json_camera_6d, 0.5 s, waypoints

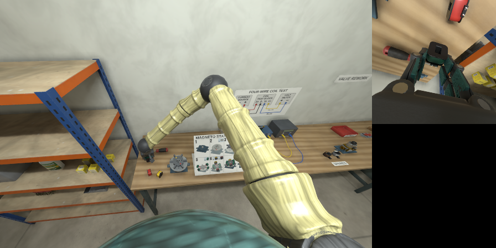R -276 234 912, -19 48 86, -94 16 -29, 39. Base. Camera 878, 0 -75 -66
{"arm": {"position": [-0.276, 0.234, 0.912], "rotation": [0.276, 0.864, -0.420, -0.942, 0.158, -0.294], "gripper": 0.039}, "base": [0.000, 0.000, 0.000]}

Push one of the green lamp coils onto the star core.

{"arm": {"position": [-0.158, 0.196, 0.937], "rotation": [-0.422, 0.758, -0.497, -0.899, -0.280, 0.336], "gripper": 0.029}, "base": [0.000, 0.000, 0.000]}
